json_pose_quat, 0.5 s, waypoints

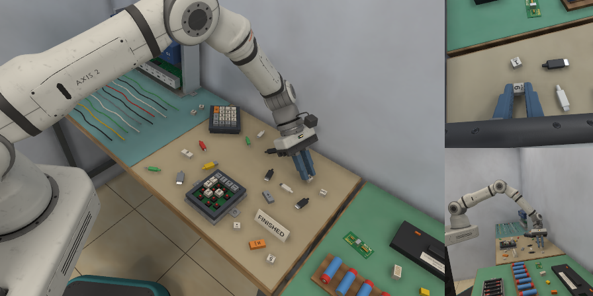R 325 -616 848, -51 -44 -74, -66 75 0, 16. Base. Camera -259 -408 1479, 72 3 -69, 9 -100 4
{"arm": {"position": [0.325, -0.616, 0.848], "rotation": [0.338, 0.330, -0.872, 0.125], "gripper": 0.016}, "base": [0.000, 0.000, 0.000]}

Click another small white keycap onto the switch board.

{"arm": {"position": [0.325, -0.616, 0.836], "rotation": [0.355, 0.325, -0.867, 0.131], "gripper": 0.012}, "base": [0.000, 0.000, 0.001]}
